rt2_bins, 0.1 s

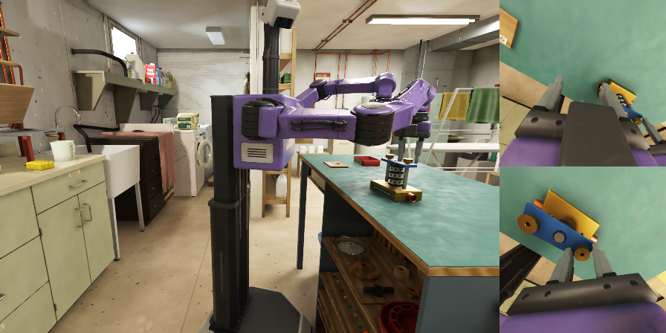R 528 -1 147, 0 0 -100, 92 -39 0, 37. L 478 264 202, 0 -1 -100, 69 -72 0, 71. Base. Camera 260 -958 307, -28 93 -22, 96 29 0

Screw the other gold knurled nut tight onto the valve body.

0 128 128 128 128 128 151 155 128 128 128 128 128 128 63 128 128 128
